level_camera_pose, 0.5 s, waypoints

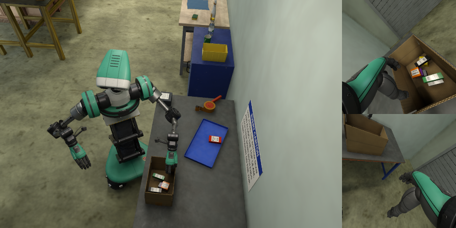R -515 1378 776, 0 100 0, 65 0 -76, 96, tips 15 -10 123, 21 104 124, 4 104 126, -12 105 122, -28 103 103. L 32 1440 767, 4 100 -2, 11 1 99, 74, tips 15 -2 125, 24 -91 125, 6 -91 125, -10 -40 66, -22 -39 60. Base. Camera 2457, 2 76 65, 100 -3 0
R371844444500600500565500424096t500500500i500500500m500500500r500500500l500500500 L508860442504600498511501599074t500500500i500500500m500500500r500500500l500500500 B500500500

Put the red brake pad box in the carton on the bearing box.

Ri500501500 L540868472508600498512501599074r500500499
